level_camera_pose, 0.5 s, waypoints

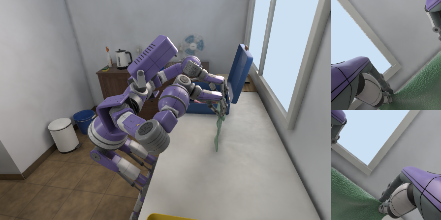R 216 454 751, 38 92 -11, 91 -40 -14, 1, tips 16 38 125, 22 53 126, 2 55 126, -13 47 121. L 270 456 925, 38 92 -12, -83 40 38, 0, tips 15 -39 125, 22 -51 126, 6 -51 125, -13 -47 121. Base. Camera 690, -4 49 87, 100 7 0
R554614438538592489591460486001t500500500i500500500m500500500r500500500 L568614481538592488417540538000t500500500i500500500m500500500r500500500 B500500500

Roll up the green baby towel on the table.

R548603440546588490588454493000t505538479i497477488m503488493r500501500 L558604485546588489417547531000t505461479i497522488m499511494
